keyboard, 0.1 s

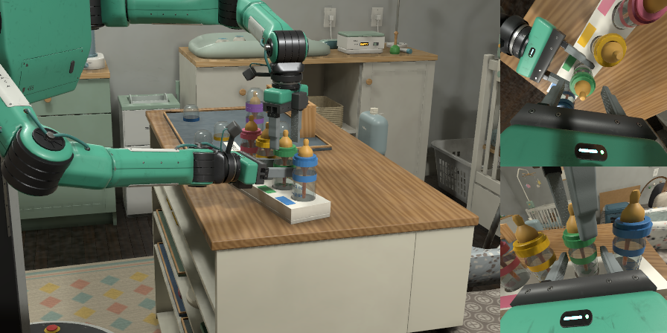R 77 463 1469, 88 14 45, 46 0 -89, 64. L 83 400 1476, 0 100 0, 60 0 80, 72. Base. Camera 1385, 0 30 95, 100 -1 0

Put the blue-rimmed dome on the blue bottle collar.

R> a14 r7 s7 L> a6 r12 w15 q2
